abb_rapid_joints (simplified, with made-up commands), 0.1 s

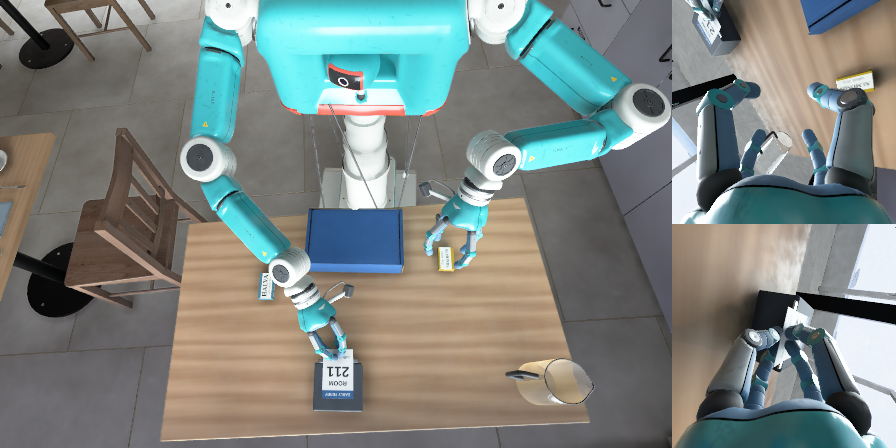R joints 66 22 -74 58 28 -19 96, 684 -21 68, 72 48 -50, 69 -39 61, 7, tips 0 -10 124, 11 0 124, 0 10 123, -10 0 124. L joints 54 62 -49 126 55 -75 93, 475 202 184, 51 -22 -83, -83 -40 -40, 70, tips 0 42 123, 41 0 123, 0 -42 123, -42 0 124. Torso joints 392. Base. Camera 763 61 918, -41 -12 -90, -9 99 -9
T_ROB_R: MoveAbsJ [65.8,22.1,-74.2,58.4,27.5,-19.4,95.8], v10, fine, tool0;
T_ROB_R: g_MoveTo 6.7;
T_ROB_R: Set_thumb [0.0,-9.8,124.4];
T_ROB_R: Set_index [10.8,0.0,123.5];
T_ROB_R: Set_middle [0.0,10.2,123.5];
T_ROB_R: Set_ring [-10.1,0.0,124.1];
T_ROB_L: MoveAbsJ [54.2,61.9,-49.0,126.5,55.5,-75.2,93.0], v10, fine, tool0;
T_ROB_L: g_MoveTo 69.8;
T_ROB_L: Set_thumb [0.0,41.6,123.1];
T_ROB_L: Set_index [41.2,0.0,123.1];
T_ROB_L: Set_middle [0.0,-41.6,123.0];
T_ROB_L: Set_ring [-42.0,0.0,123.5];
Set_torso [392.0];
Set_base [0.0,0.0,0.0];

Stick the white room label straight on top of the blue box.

T_ROB_R: MoveAbsJ [65.9,21.9,-74.4,57.9,27.8,-19.2,95.7], v20, fine, tool0;
T_ROB_R: g_MoveTo 0.0;
T_ROB_R: Set_thumb [0.0,-4.3,120.4];
T_ROB_R: Set_index [1.8,0.0,119.6];
T_ROB_R: Set_middle [0.0,1.3,119.6];
T_ROB_R: Set_ring [-1.1,0.0,119.6];
T_ROB_L: MoveAbsJ [54.3,61.9,-49.0,126.4,55.5,-75.2,93.0], v10, fine, tool0;
T_ROB_L: g_MoveTo 69.5;
T_ROB_L: Set_thumb [0.0,41.8,123.0];
T_ROB_L: Set_index [41.7,0.0,122.8];
T_ROB_L: Set_middle [0.0,-42.0,122.9];
T_ROB_L: Set_ring [-41.7,0.0,123.5];
